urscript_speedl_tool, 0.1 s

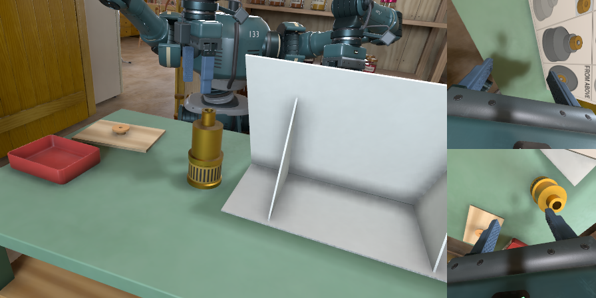R -43 162 628, 0 100 0, 48 0 -88, 80. L 292 192 679, 7 96 -26, -77 -12 -63, 96. Base. Camera 364, 4 45 89, 100 -9 0

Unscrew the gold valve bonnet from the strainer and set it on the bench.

speedl(in_tool([-0.023, 0.055, -0.001, 0.03, 0.02, 0.65]), a=5) # right
rq_move(70) # right
speedl(in_tool([-0.067, 0.089, 0.035, -0.31, 0.51, 0.38]), a=5) # left
rq_move(32) # left
set_base([0.000, 0.000, 0.00])
